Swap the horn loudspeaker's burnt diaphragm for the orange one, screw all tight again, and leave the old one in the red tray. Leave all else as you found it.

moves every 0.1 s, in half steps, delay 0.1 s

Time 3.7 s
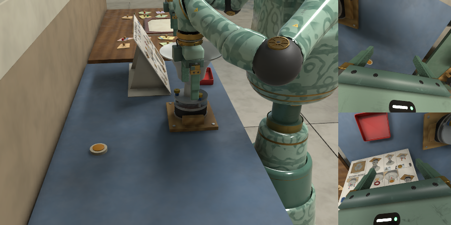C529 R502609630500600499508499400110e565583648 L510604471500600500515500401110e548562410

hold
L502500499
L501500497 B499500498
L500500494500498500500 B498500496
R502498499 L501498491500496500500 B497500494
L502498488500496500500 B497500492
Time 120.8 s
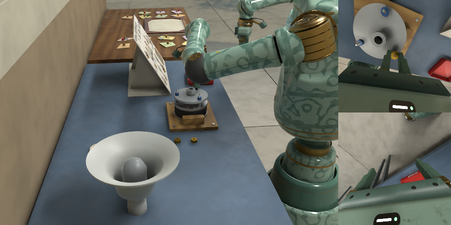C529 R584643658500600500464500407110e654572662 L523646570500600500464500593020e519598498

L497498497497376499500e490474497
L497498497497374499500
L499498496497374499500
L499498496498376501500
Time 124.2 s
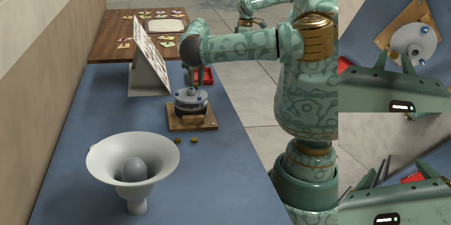C529 R583643658500600500464500407110e654572662 L523646570500600500411500454039e516588497

L502498499500624500500
L502498499500624500500
L502500499502624499500e511532500
L500500500503624501500
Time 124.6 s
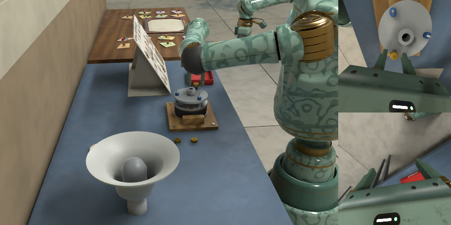C529 R583643658500600500464500407110e654571662 L523646570500600499409501541039e517593497

L500500500501624502500
L500500500501624502500
L502500499500624500500
L502500499500626500500e512530504
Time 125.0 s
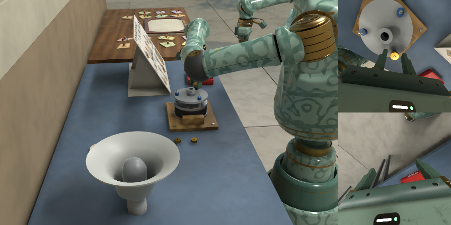C529 R583643658500600500464500407110e654571662 L523646570500600500475500597039e519598498

L502500499500626500500
L500500500500624500500
L500498500501624502500
L502500499502624499500e519530503
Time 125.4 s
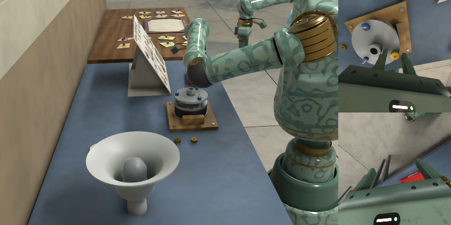C529 R583643658500600500464500407110e654572662 L523646570500600499560501580039e522604499

L502500499502624499500
L500500500500624500500
L500500500501624502500e518526508
L500498500500624500500
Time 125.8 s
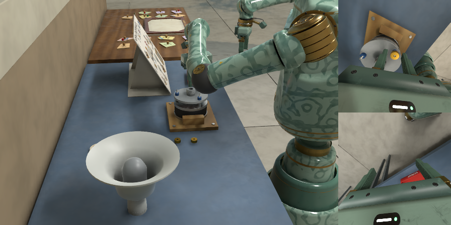C529 R583643658500600500464500407110e654571662 L523646570500600500600500503039e526610500

L502500499500624500500e521528509
L502500499500616500462
L502500499500574500500
L500498500500530500500
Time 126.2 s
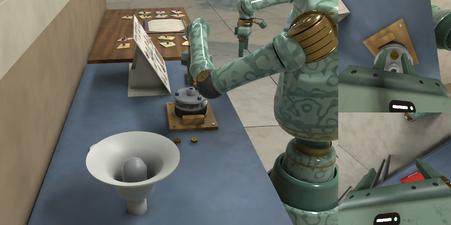C529 R583643658500600500464500407110e654572662 L523646570500600500569500427022e529614502

hold
L502498499500492500500
L502498499500448500500e494492496
L502498499500404500500
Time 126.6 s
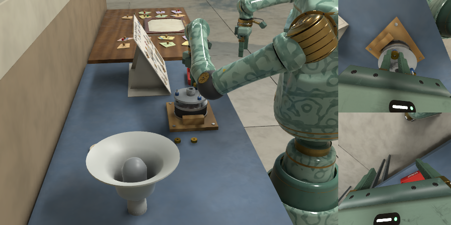C529 R583643658500600500464500407110e654571662 L523646570500600500569500427020e529614501

L502498499500380500500
L500498500500376500500e479474491
L500498500500376500500
L500498500500376500500
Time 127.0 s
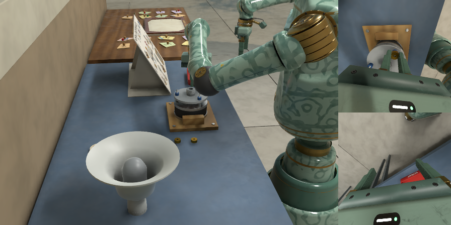C529 R583643658500600500464500407110e654571662 L523646570500600500600500503020e525608499

L499498498500374500500e483474494
L499498498498374501500
L497498499498376501500
L497498499498376501500e486474497
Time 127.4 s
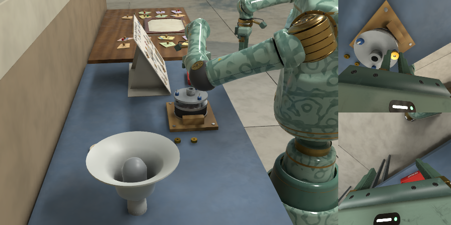C529 R583643658500600500464500407110e654572662 L523646570500600500560500580020e521603498

L497498499498376501500
L497498499498376501500
L497498497498376501500e488474498
L497498497498374501500
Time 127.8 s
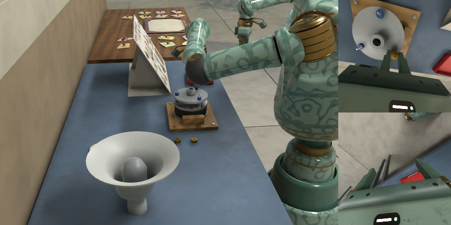C529 R583643658500600500464500407110e655572662 L523646570500600500475500597020e519598498

L499498496497374499500
L499498496499376498500
L499498496499376498500e493474499
L499498496497376499500
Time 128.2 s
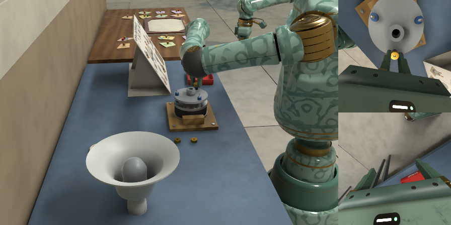C529 R583643658500600500464500407110e654572662 L523646570500600501409500541020e517592497

L499498496497376499500
L499498496497374499500
L499498496497374499500e494474500
L500498496499376498500
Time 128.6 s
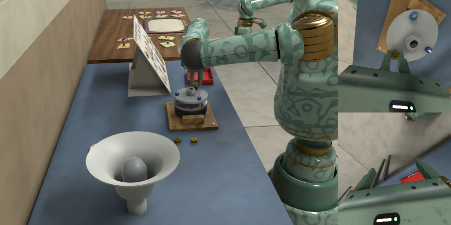C529 R583643658500600500464500407110e654572662 L523646570500600500412500453020e515586497

L500498496500376500500
L500498496499376498500
L501498497499376498500
L501498497499376498500e498474505
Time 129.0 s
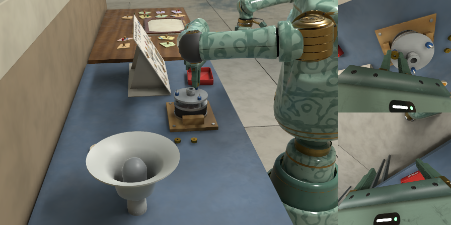C529 R583643658500600500464500407110e654572662 L523646570500600501481501402020e514580498

L501498497497376499500
L501498497497384499500
L501498497500426500500
L499498498500470500500
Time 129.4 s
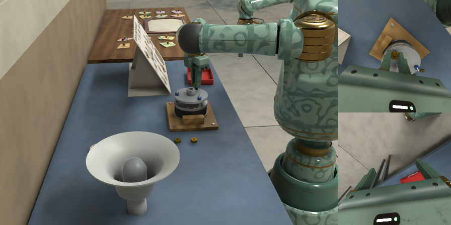C529 R583643658500600500464500407110e654572662 L523646570500600500561500420020e514574499

hold
hold
L499498498500502500519
hold
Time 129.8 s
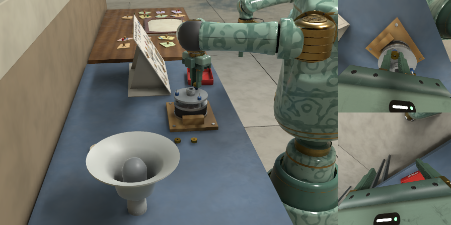C529 R583643658500600500464500407110e654572662 L523646570500600501565500424020e514574499

hold
hold
L503498501500508500500
L502498499500550500500
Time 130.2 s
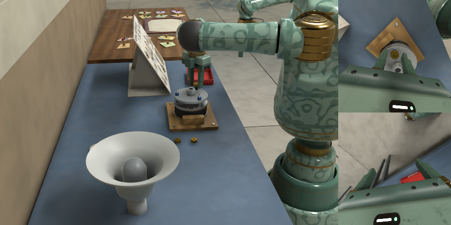C529 R583643658500600500464500407110e654572662 L523646570500600501563500422039e514574499

L502500499500594500500
L500500500500618500500
L500500500501624502500
L502500499501626502500e504536494
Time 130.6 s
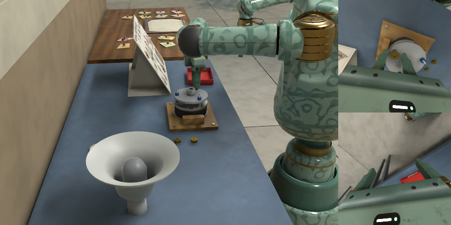C529 R583643658500600500464500407110e654572662 L523646570500600500492500400039e514579498

L502500499500624500500
L501500497500624500500
L502500499500624500500
L500500500501624502500
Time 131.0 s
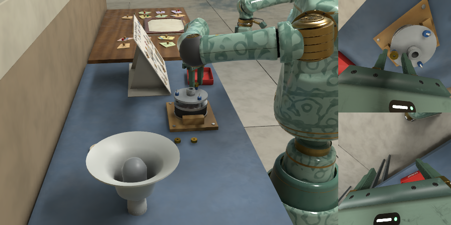C529 R583643658500600500464500407110e654571662 L523646570501600500417501445039e515586497

L500498500501624502500
L500498500500624500500e507532497
L502500499500624500500
L502500499500624500500
